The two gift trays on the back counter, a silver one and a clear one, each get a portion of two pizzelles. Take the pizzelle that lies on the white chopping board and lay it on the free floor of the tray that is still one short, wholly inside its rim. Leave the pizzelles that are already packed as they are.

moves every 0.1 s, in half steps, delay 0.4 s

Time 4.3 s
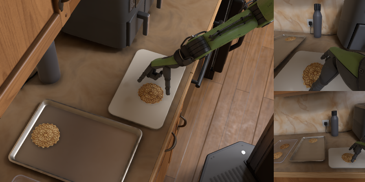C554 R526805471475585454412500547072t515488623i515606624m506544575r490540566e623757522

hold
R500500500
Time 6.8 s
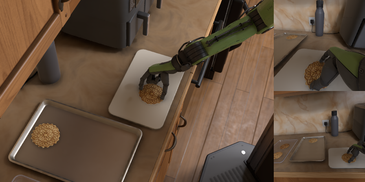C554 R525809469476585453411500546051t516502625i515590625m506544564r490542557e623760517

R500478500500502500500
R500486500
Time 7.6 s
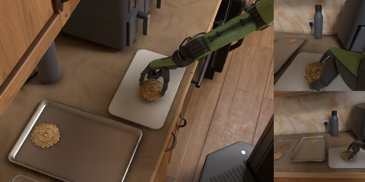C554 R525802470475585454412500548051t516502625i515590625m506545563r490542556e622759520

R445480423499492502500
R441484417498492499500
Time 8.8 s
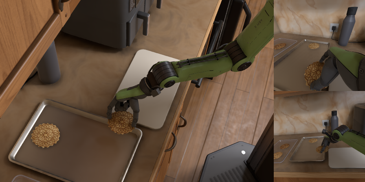C554 R496797429482584449406500533051t515502625i515590625m506545563r490542556e597766478

R466530456502492501500
R482532473502494501500
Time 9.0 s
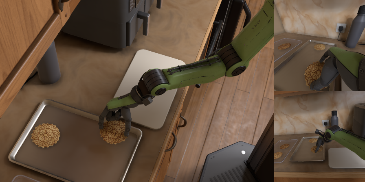C554 R489798420485584448404500528051t515502625i515590625m506545563r490542556e590763470

R490532488
R496530498
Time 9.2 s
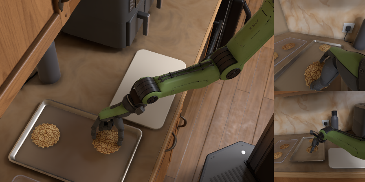C554 R484800412487585448403500524051t515502625i515590625m506545563r490542556e583759463

R497524501500500500500
R500518500
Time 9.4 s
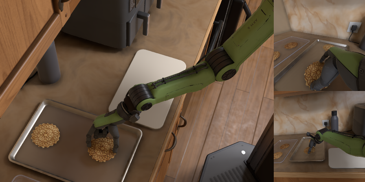C554 R481803407489585448402500521051t515502625i515590625m506545563r490542556e578755459

R500512500
hold
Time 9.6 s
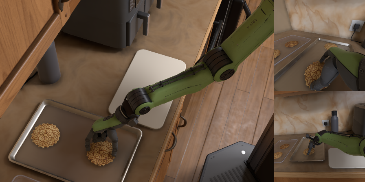C554 R480807406489585448402500521051t515502625i515590625m506545563r490542556e576753457

hold
Rr500501499
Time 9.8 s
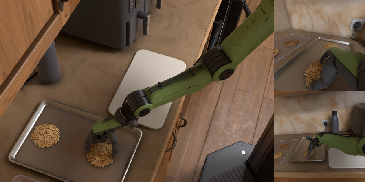C554 R480809406489585449402500521051t515502625i515590625m506545563r490542556e575752457

R499502502t500505501i500496501m500499502r500500502
R499498502t499494500i499507501m500500506r500499505
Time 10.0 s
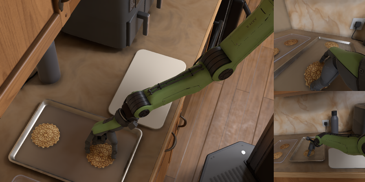C554 R480810406489585448402500521051t516502625i515590625m506545563r490542556e575752456

R499494502t499487498i500515498m500499510r500496508
R500490500t499485497i500516497m500499509r500498507
R500482500r500499505
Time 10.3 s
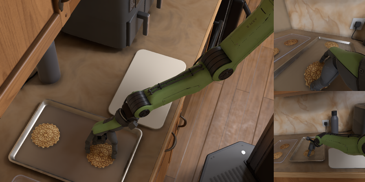C554 R480810406489585448402500521051t516502625i515590625m506545563r490543556e575752456

R504468502499500502500t500496499
R507454504500500504500t500499500i500501500
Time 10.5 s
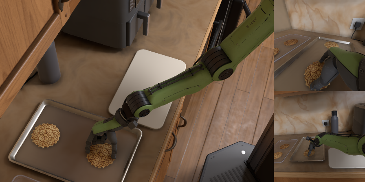C554 R480809406489585449402500521055t515500625i515594627m506544567r490542560e575752456

R519438507499500506500
R530424513498500508500
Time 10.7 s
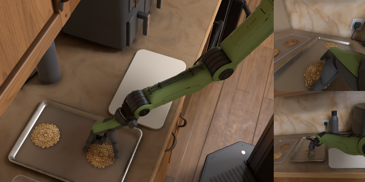C554 R480808406489585449402500521069t515489623i515603625m506543573r490540564e575752457

R542420519498500508500
R549424522498500508500
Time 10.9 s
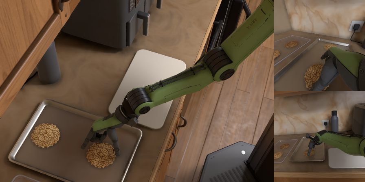C554 R480805407488585448402499521073t515487623i515606624m506543574r490540566e576753457

R547438519497500505500
R536454513498500504500
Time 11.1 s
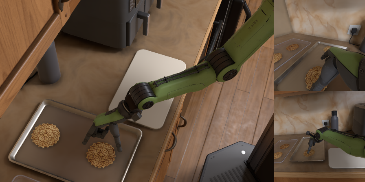C554 R483797408486584448402497520072t515487623i515605624m506543574r490540566e579756459

R520474505
hold
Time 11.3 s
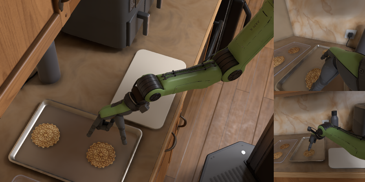C554 R487789410484583447402494520072t515487623i515605624m506543574r490540566e584759461

hold
hold
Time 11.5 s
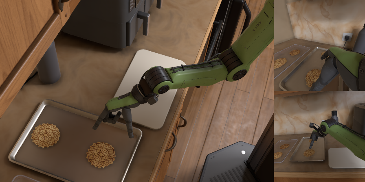C554 R493782413482583447402492521072t515487623i515605624m506543574r490540566e590763465

hold
hold
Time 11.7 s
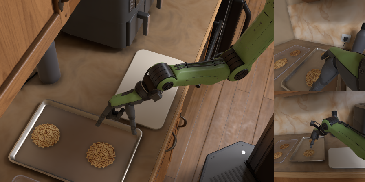C554 R493781413482583447402492521072t515487623i515605624m506543574r490540566e591763465

hold
R500500500
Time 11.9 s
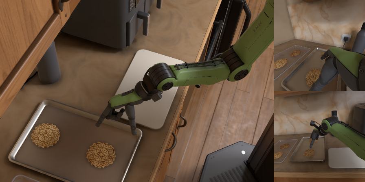C554 R493781413482583447402492520072t515487623i515605624m506543574r490540566e591763465

hold
hold
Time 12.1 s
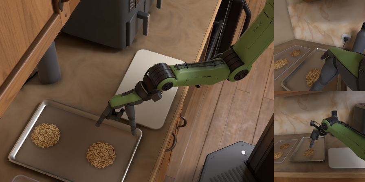C554 R493781413482583447402492520072t515487623i515605624m506543574r490540566e591763465

hold
hold
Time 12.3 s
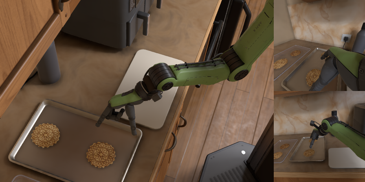C554 R493781413482583446402492520072t515487623i515605624m506543574r490540566e591763465

hold
hold
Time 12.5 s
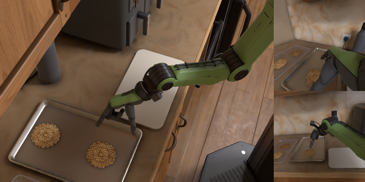C554 R493781413482583446402492520072t515487623i515605624m506543574r490540566e591763465

done
